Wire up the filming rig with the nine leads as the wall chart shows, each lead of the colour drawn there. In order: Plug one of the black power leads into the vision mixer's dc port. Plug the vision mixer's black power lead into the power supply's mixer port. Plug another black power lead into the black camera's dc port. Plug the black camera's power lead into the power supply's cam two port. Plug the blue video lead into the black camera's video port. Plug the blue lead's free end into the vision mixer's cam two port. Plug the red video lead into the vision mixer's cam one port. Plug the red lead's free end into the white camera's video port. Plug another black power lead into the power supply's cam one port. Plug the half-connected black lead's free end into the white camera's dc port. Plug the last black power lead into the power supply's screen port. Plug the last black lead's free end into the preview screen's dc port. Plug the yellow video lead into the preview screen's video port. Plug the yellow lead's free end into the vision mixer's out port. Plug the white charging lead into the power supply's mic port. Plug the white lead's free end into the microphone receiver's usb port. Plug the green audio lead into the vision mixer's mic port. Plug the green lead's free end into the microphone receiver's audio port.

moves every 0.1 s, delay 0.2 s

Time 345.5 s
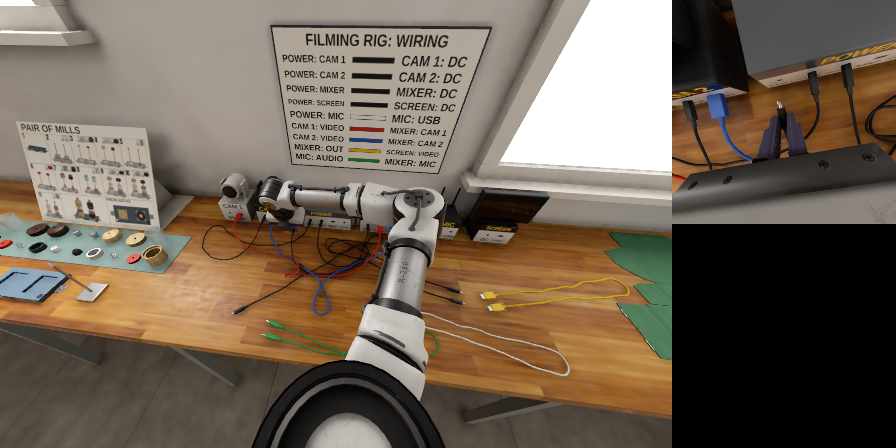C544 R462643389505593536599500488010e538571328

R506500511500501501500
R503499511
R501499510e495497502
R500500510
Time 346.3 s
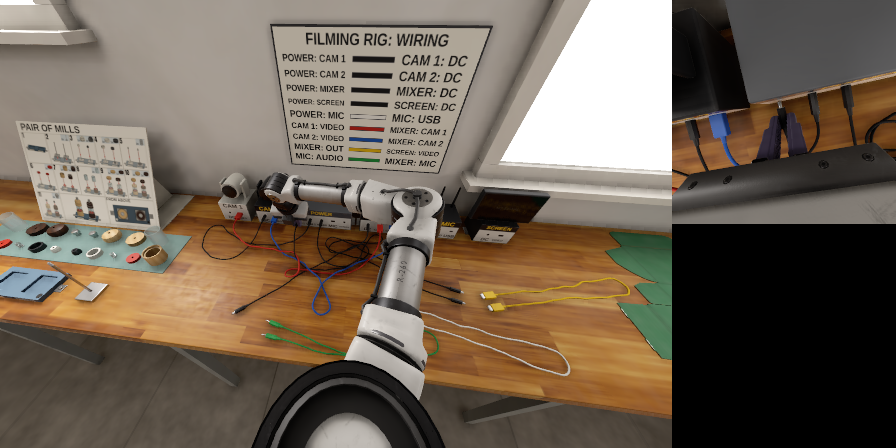C544 R464643396504593535599501487010e537571329

hold
R500498506
R500498508
R500498510
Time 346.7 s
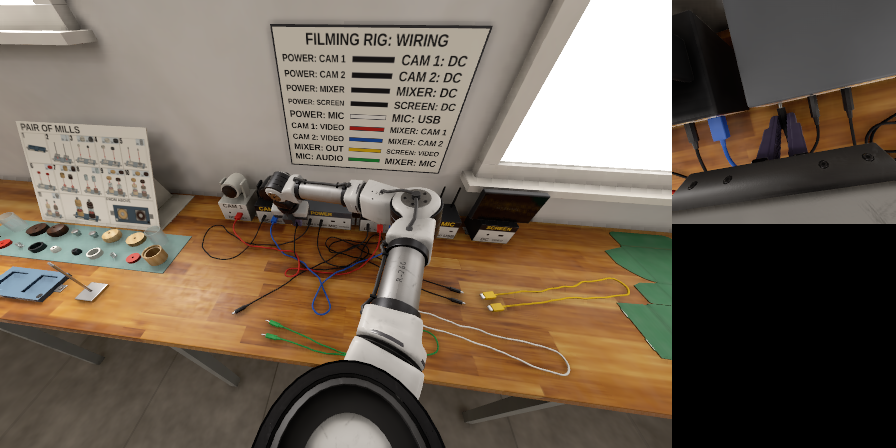C544 R464643396504594534599501487010e537571329

R500498510
R500499510
hold
hold
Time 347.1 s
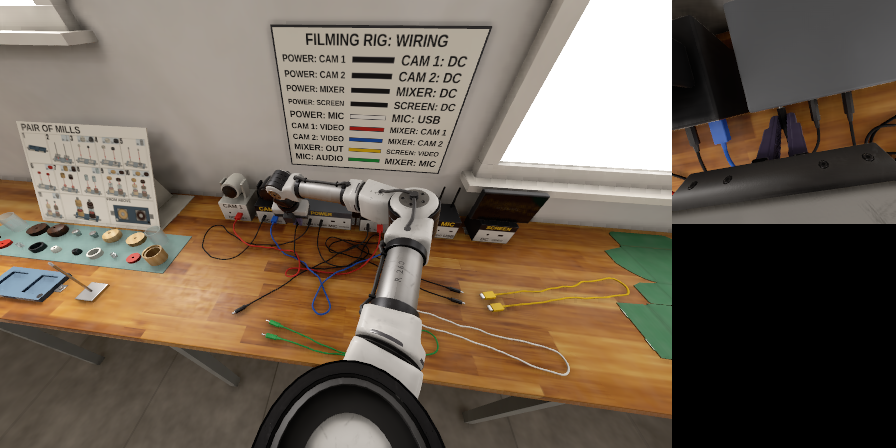C544 R465643398504594534599500487010e536572329

R499499502
R499499499
hold
hold
R499499499500499500513
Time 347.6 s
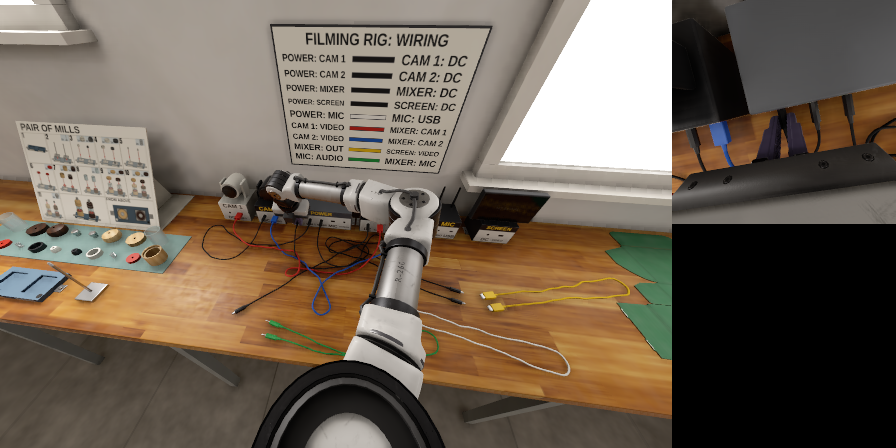C544 R465643398504594535599501487010e537572329

hold
hold
R499499499
hold
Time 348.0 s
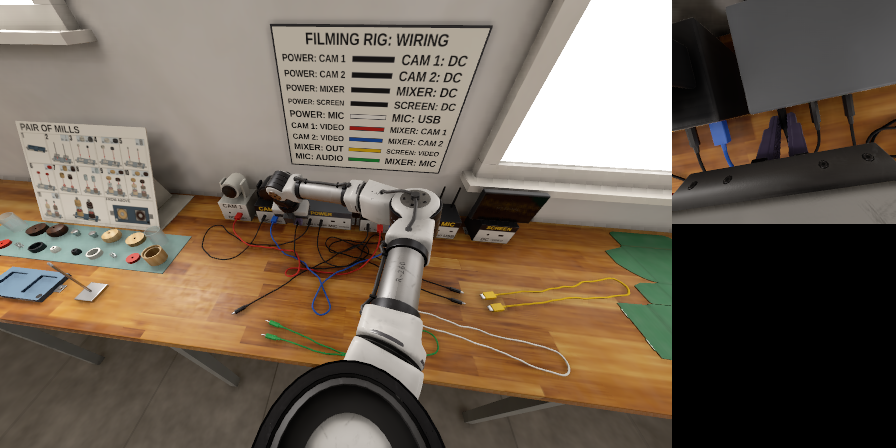C544 R464643398504594535599501487017e537572329

hold
R500488496
R499477491500499500500e504484497
R495470485500493500500
R491474479500485500500
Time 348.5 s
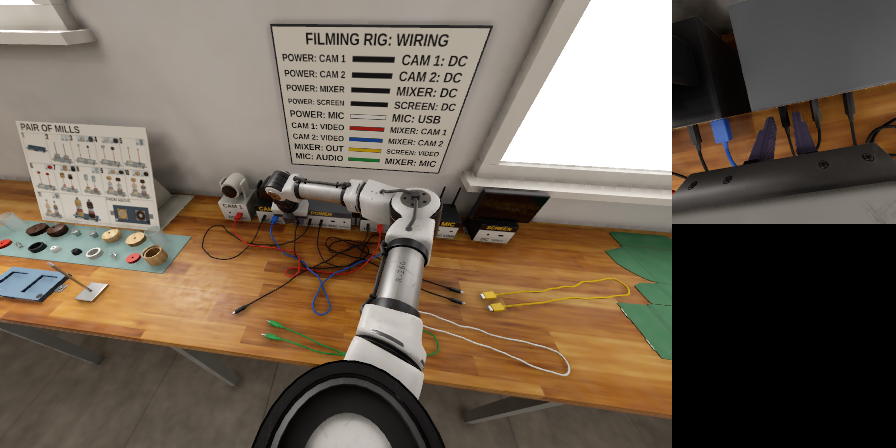C544 R464642397504594535599501488023e537571329

R486485470499475500500
R483495463499467499500e519498490
R481501459499464499500e517500491
R481501458499463500500e516501491
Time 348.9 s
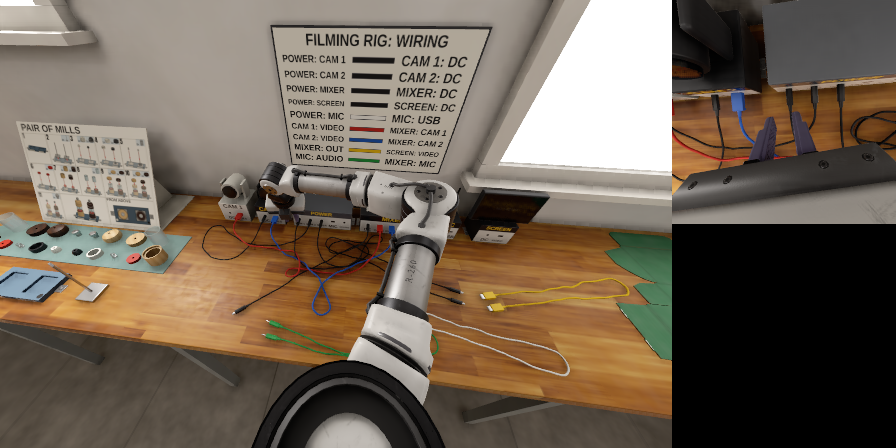C544 R461632389497593536600501506023e542566326

R481501458499463500500e512503493
R481501458499463500500
R481501457499463499500
R482501457498463499500
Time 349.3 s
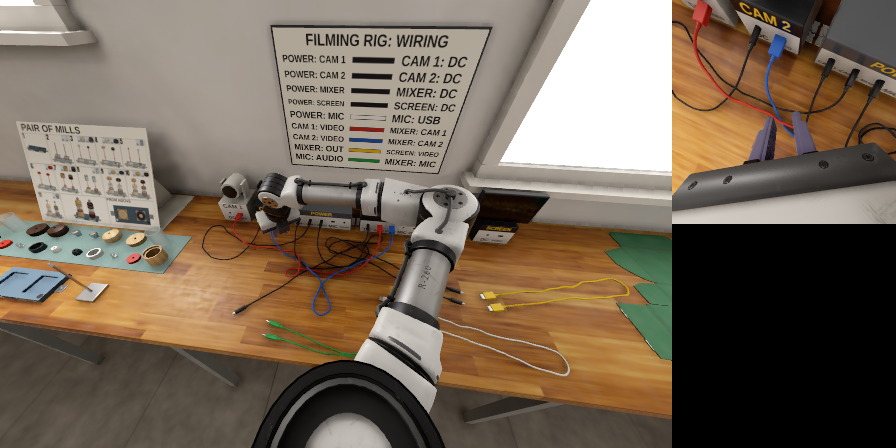C544 R453631373480593530584500554023e548566323

R482501457499464499500e501506500
R482501457499464500500e500506501
R482501456499463500500e496505503
R483501457499463500500e493508505
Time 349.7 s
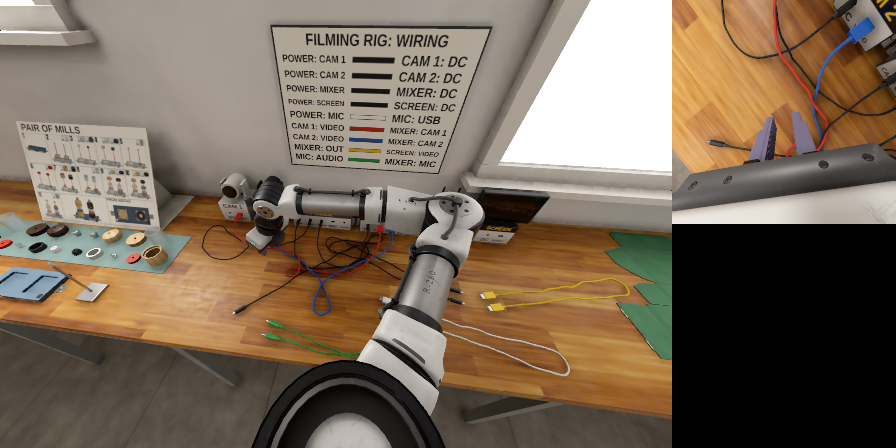C544 R446631356469594516547500588023e550569322

R484501456499463499500e490507507
R484500456499463499500e486507509
R485500458499464499500e484507510
R486501462499467500500e482508510
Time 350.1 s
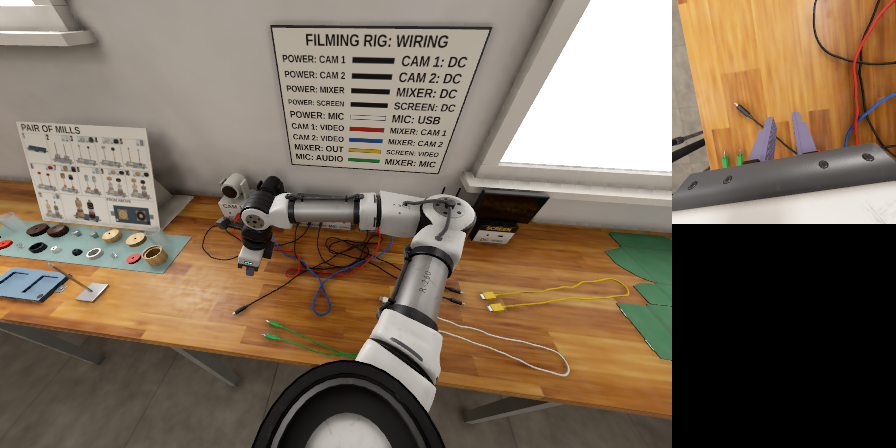C544 R438632338465594500498500600023e547572324

R490507472500476500500
R494511483500486500500
R498509493
hold
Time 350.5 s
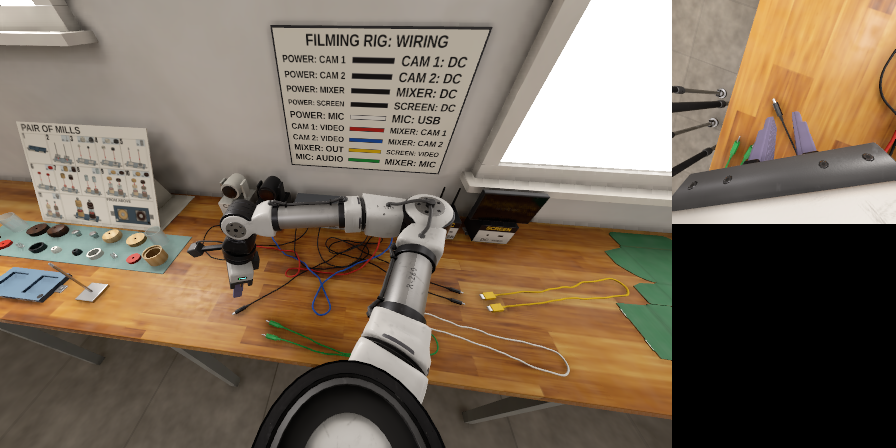C544 R433633323469594485455500589023e541575327

R500501501500500500500
hold
hold
R500510498500498500500
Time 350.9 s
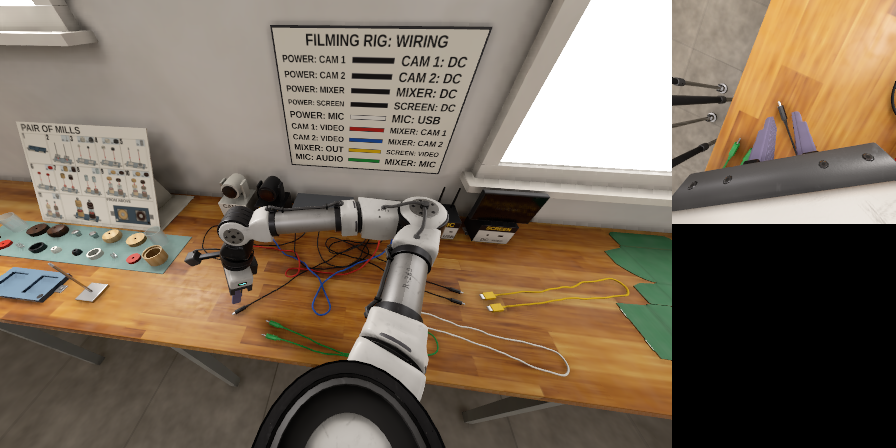C544 R432635321470594483451500587023e540576328

R500520496500495500500
R499527495500494500500e498514501
R499527496500495500500e496512502
R499523497500497500500e497510501
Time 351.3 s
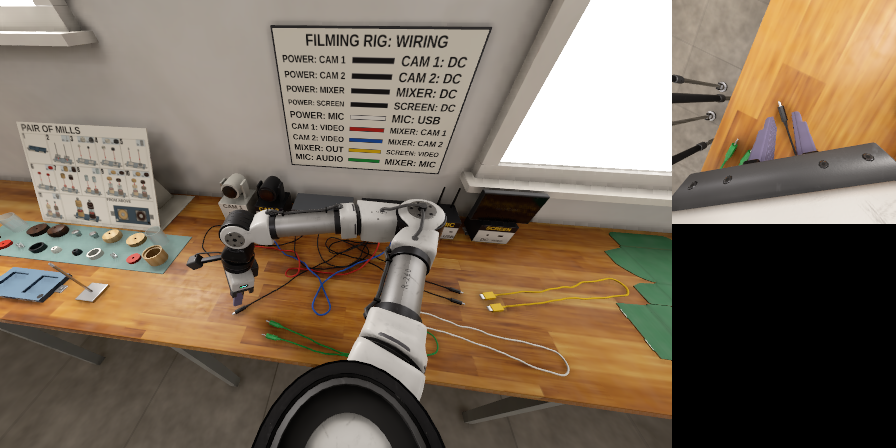C544 R432639321471594483448500586023e539579328

R500520499e500511500
R500514501e499505500
R500514500
R500508500
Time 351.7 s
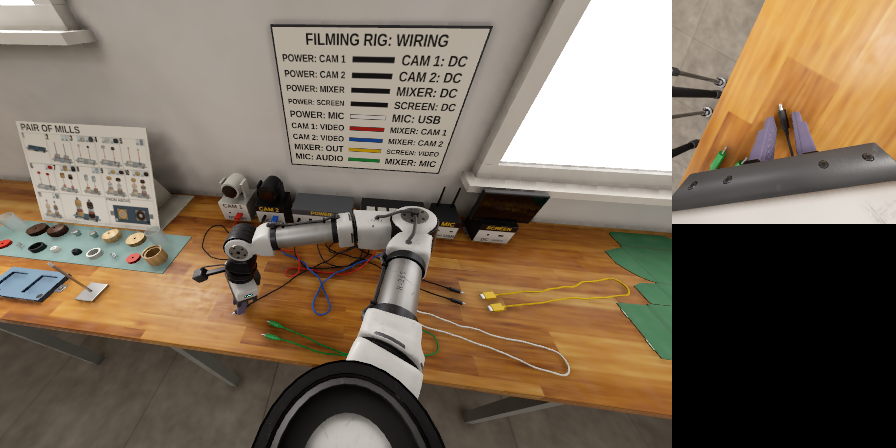C544 R432648319472594481444500583023e538583328

R500505500
hold
hold
R500504500500500500489
R500504500500500500477
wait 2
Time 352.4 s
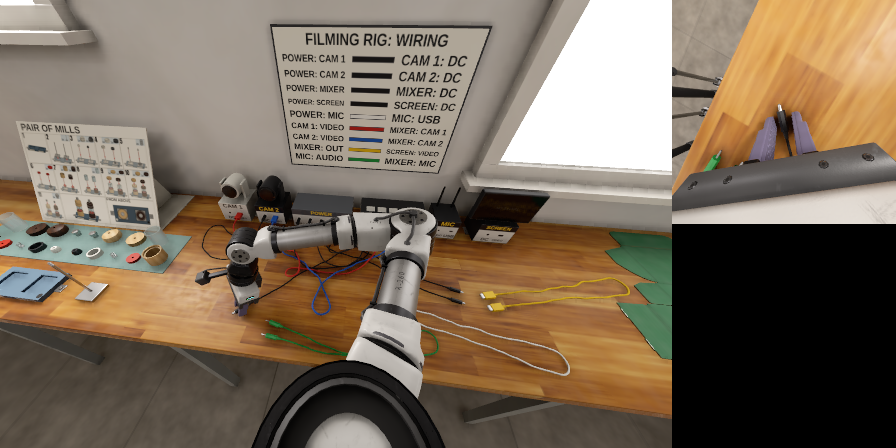C544 R432650320471594481444500583023e538583329

hold
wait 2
R500502501
R500492500
R500481500
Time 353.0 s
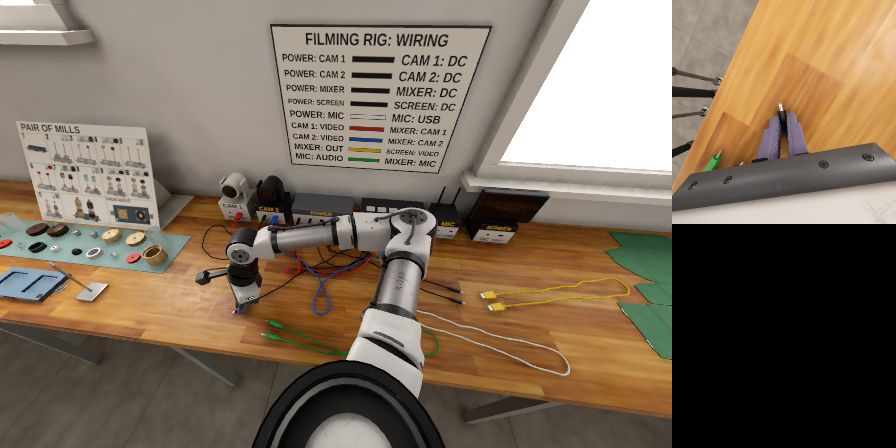C544 R432650320471594481444500583011e538583329

R499470500
R498466502500502500500
R494468510500508500500e498482502
R489472519500515500500
